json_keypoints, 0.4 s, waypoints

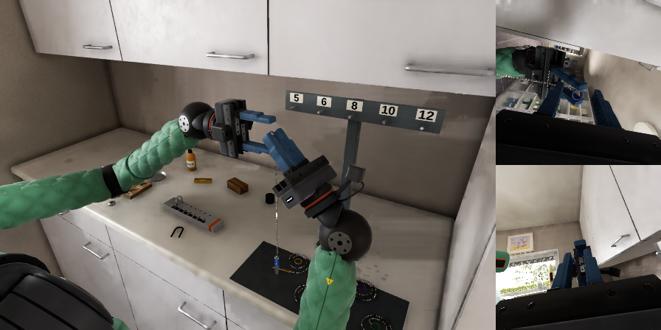R 473 -398 411, 25 71 66, 94 -33 0, 19. L 485 -381 411, -28 -96 7, 2 7 100, 49. Camera -22 -588 631, 79 40 -46, 43 -90 -4
{"right": {"points": [443.5, -483.2, 331.8, 454.5, -391.5, 410.8, 491.8, -404.5, 410.8]}, "left": {"points": [519.1, -266.4, 401.9, 486.0, -378.7, 445.1, 484.4, -383.6, 376.3]}}

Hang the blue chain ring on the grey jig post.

{"right": {"points": [443.5, -483.6, 331.7, 455.5, -392.2, 410.9, 491.7, -404.9, 410.8]}, "left": {"points": [519.5, -256.6, 406.5, 486.4, -369.0, 449.8, 484.8, -373.8, 381.0]}}
